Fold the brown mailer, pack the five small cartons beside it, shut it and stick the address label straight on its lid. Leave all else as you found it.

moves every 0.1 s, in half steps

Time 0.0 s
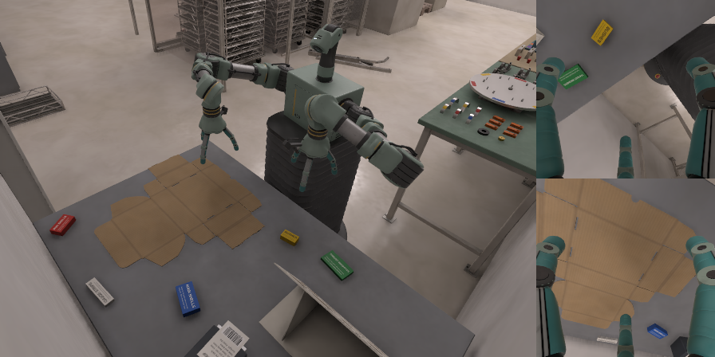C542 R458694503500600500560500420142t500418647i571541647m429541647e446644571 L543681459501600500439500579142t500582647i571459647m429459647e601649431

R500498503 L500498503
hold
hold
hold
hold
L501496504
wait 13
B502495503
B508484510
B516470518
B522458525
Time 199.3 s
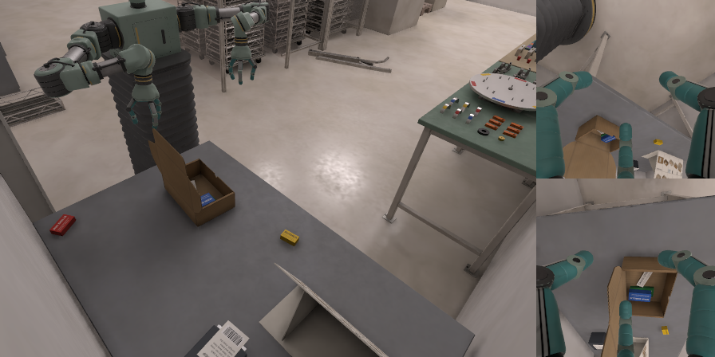C542 R393683529498599487599504513084t500450646i544525647m457525646e331634508 L477680623503599483589505545087t500552647i545475647m455474647e495627700

R380500438498514498500
R394518420498514498500
R408532406498512498500
R420542398498512498500
R426548394498510498500
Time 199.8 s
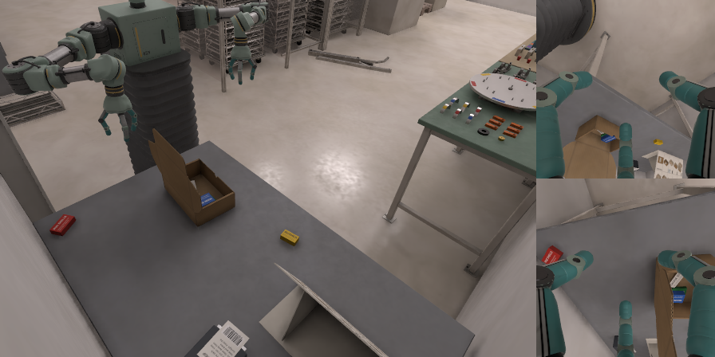C542 R371688511498599486600502503084t500450646i544525647m457525646e304635512 L477680622503599483589505546087t500552647i545475647m455474647e495627700

R430550392498512498500
R430550392498512498500
R430550392498512498500
R430550394496510498500
R430550394496510498500
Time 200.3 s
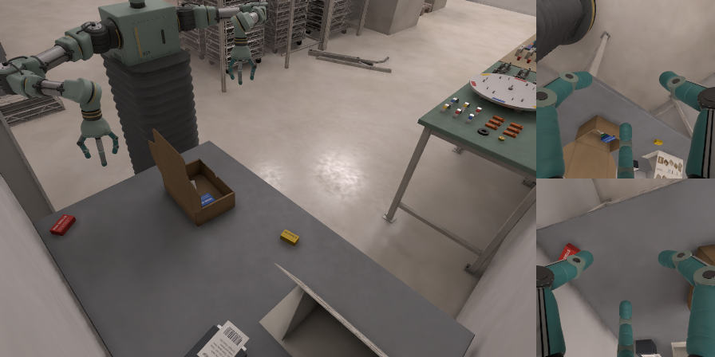C542 R358698490498599486600501496084t500450646i544525647m457525646e291638517 L477680622503599483589505546087t500552647i545475647m455474647e495627700

R430550394496510498500
R430550394496512498500
R430550392496512496500
R430550394496512496500
R432550394496510496500e518514492
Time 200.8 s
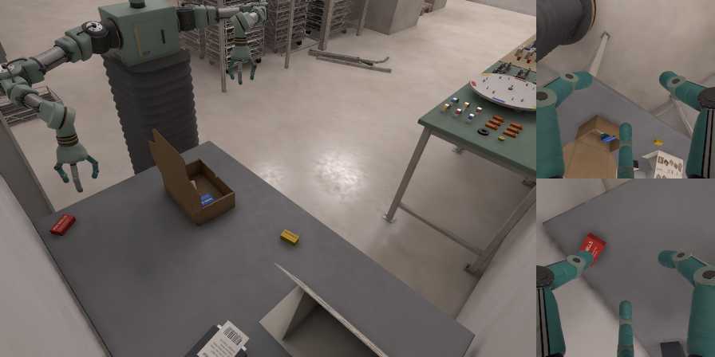C542 R343710466499599484599499488084t500450646i544525647m457525646e288640519 L477680622503599483589505545087t500552647i545475647m455474647e495627700

R432552394496510498500
R434554396496510498500
R444570414498510498500
R458580436498508498500
R476566464
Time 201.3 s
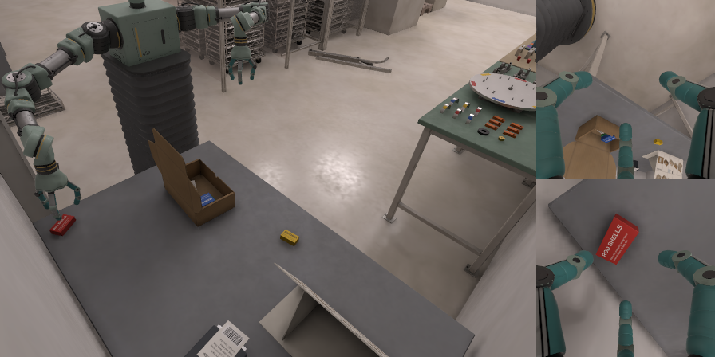C542 R331724447500599484598497481084t500450646i544525647m457525646e296646516 L477680622503599483589505546087t500552647i545475647m455474647e495627700

hold
hold
hold
hold
hold
hold
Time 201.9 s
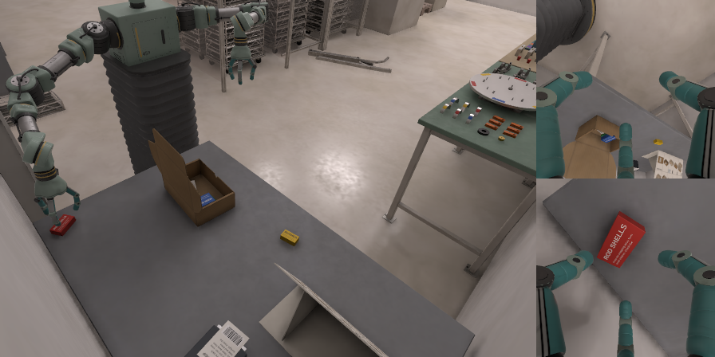C542 R330727446500598483598497481084t500450646i544525647m457525646e298649516 L477680622503599483589505546087t500552647i545475647m455474647e495627700

hold
R502496504
hold
hold
hold
R496518508
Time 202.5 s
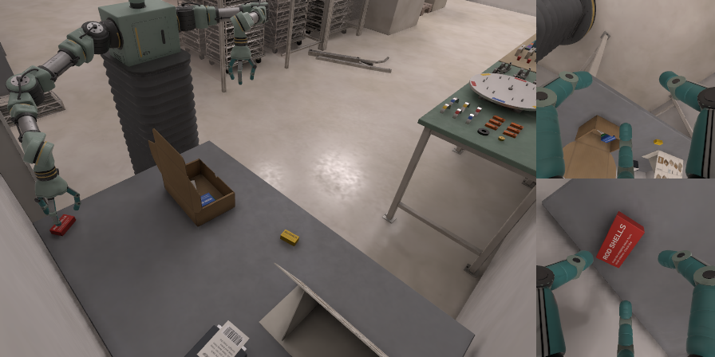C542 R330727446500598483598497481084t500450646i544525647m457525646e298649516 L477680622503599483589505545087t500552647i545475647m455474647e495627700

R492542512
R490564512
R492568510
R496558506
R498544504
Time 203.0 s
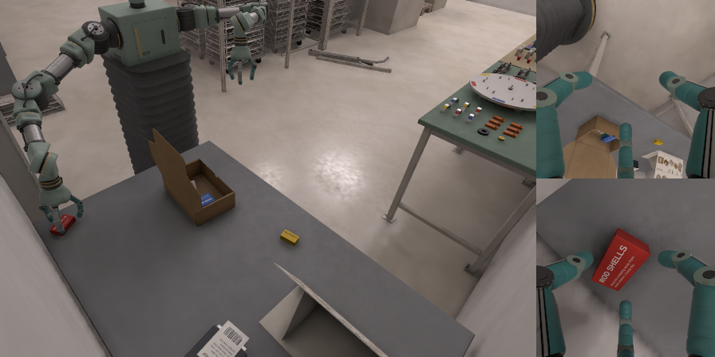C542 R329738447500599483598497481084t500450646i544525647m457525646e300654516 L477680622503599483589505546087t500552647i545475647m455474647e495627700

R500526504
hold
hold
Rt500504500i497498500m504498500
Rt500512500i490494500m511494500
